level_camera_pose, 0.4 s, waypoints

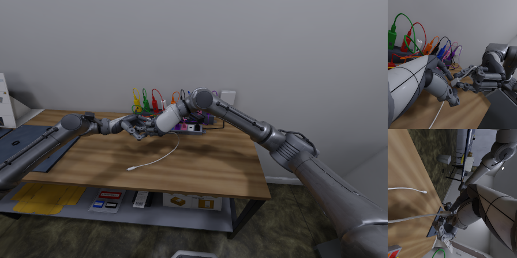R -173 371 409, -80 48 37, -40 4 -92, 3, tips 16 37 134, 17 63 136, 7 49 68, -11 47 60. L -180 396 411, 87 36 -35, -37 0 -93, 14, tips 16 -30 122, 18 -73 123, 7 -48 73, -11 -45 66. Base. Head 4 42. Camera 555, 0 67 74, 100 0 0
R457593352420548537460504408003t500500500i500500500m500500500r500500500 L455599353587536465463500407014t500500500i500500500m500500500r500500500 B500500500 E500500

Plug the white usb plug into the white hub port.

R459593352423549542454504411000t504535483i507462480m500499500r500499500 L440596354572566481474500403014i500501500m500500506r501502506
